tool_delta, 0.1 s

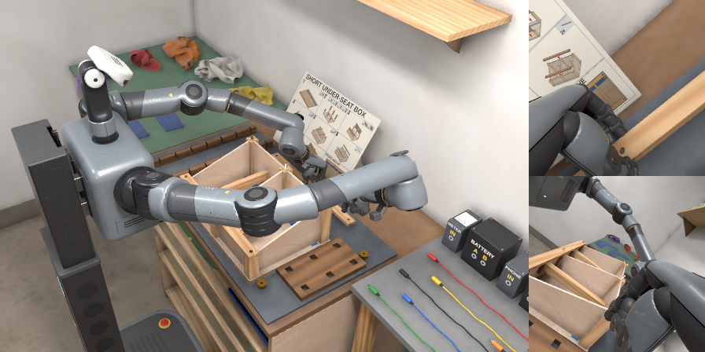R 224 918 1016, -21 95 23, -56 -31 77, 0, tips 24 44 81, 23 47 124, 6 44 75, -13 40 67. L 180 1152 1402, -5 100 -3, -86 -6 -51, 27, tips 18 -13 125, 24 -57 125, 6 -56 124, -12 -33 68. Base. Camera 1196, 0 62 78, 100 -1 0

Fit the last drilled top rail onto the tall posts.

R501500500500500500500t500501500i500499500m500500500r500500500 L500505461500500500485t495485498i500504499m500504498r500499500 B500500500
